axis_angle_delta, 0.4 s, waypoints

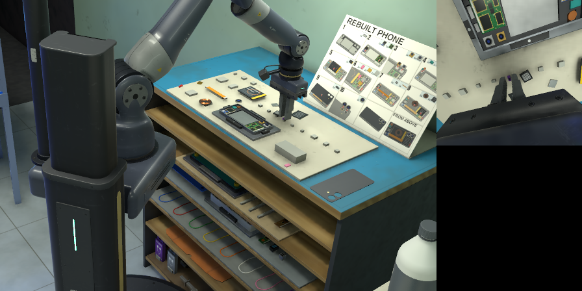R 433 -343 33, 0 -1 -100, 58 81 -1, 14. Base. Camera -1205 -588 879, 83 23 -51, 29 -95 6

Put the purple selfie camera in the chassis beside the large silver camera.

position: -0.1 0.0 -0.5; rotation: 0.92 -0.39 -0.01 0.5; gripper: 0.7
base: 0.0 0.0 0.0
